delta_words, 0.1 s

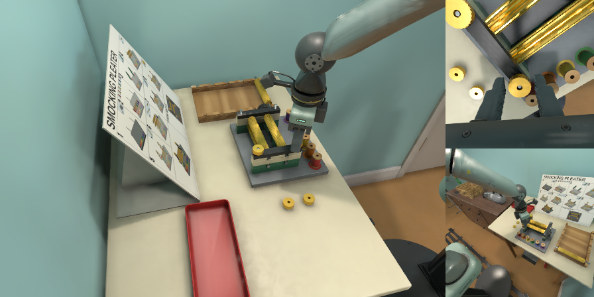R 170 512 534, 0 100 0, 32 0 95, 35. Camera 612, -1 71 71, 100 1 0

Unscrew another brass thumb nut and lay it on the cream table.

R right 0 cw 30
